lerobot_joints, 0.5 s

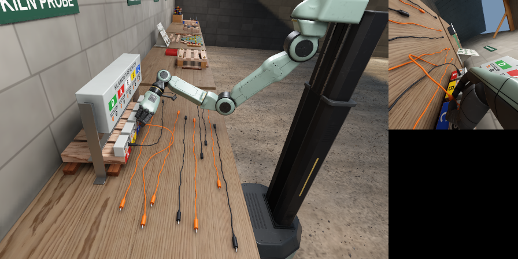R joints 10 36 76 51 -90 -98, 759 56 76, 47 17 -86, -3 98 18, 1, tips 23 41 130, 25 68 131, 8 54 76, -13 52 68. Torso joints 610. Base. Camera 535 939 622, -3 -85 -53, -100 0 6
{"j1.pos": 10.1, "j2.pos": 36.0, "j3.pos": 76.0, "j4.pos": 51.2, "j5.pos": -90.4, "j6.pos": -98.2, "grip.pos": 1, "thumb_x.pos": 22.8, "thumb_y.pos": 41.1, "thumb_z.pos": 129.7, "index_x.pos": 24.5, "index_y.pos": 68.2, "index_z.pos": 130.9, "middle_x.pos": 8.2, "middle_y.pos": 53.7, "middle_z.pos": 75.7, "ring_x.pos": -13.4, "ring_y.pos": 52.0, "ring_z.pos": 67.9, "t1.pos": 610.3, "forward.pos": 0.0, "left.pos": 0.0, "turn_left.pos": 0.0}

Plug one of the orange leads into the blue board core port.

{"j1.pos": 9.9, "j2.pos": 37.2, "j3.pos": 73.9, "j4.pos": 51.1, "j5.pos": -89.7, "j6.pos": -98.8, "grip.pos": 0, "thumb_x.pos": 25.8, "thumb_y.pos": 68.0, "thumb_z.pos": 112.7, "index_x.pos": 29.5, "index_y.pos": 45.2, "index_z.pos": 113.9, "middle_x.pos": 8.2, "middle_y.pos": 53.5, "middle_z.pos": 75.5, "ring_x.pos": -13.4, "ring_y.pos": 52.0, "ring_z.pos": 66.9, "t1.pos": 610.3, "forward.pos": 0.0, "left.pos": 0.0, "turn_left.pos": 0.0}
